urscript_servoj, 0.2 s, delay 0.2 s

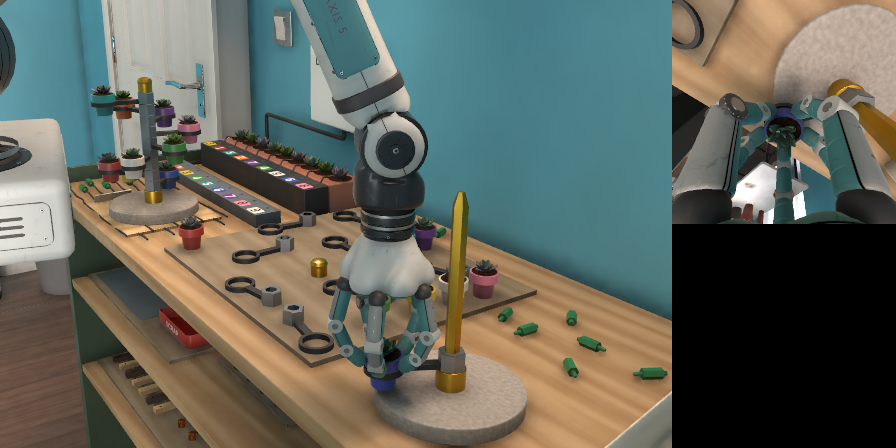R joints 16 36 119 0 24 74, 489 -118 68, 0 0 -100, 0 -100 0, 39, tips 0 -27 146, 26 -9 146, 16 22 146, -16 22 146, -26 -9 146. Torso joints 804. Camera 160 -844 504, 33 89 -33, 94 -35 0
servoj([0.2706, 0.6359, 2.0784, 0.0015, 0.4261, 1.2958])
rq_move(192)
set_thumb([0.000, -0.027, 0.146])
set_index([0.026, -0.009, 0.146])
set_middle([0.016, 0.022, 0.146])
set_ring([-0.016, 0.022, 0.146])
set_little([-0.026, -0.009, 0.146])
set_torso([0.804])

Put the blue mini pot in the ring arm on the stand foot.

servoj([0.2705, 0.6386, 2.0787, 0.0015, 0.4232, 1.2959])
rq_move(187)
set_thumb([0.000, -0.030, 0.146])
set_index([0.027, -0.009, 0.146])
set_middle([0.016, 0.023, 0.146])
set_ring([-0.016, 0.023, 0.146])
set_little([-0.027, -0.009, 0.146])
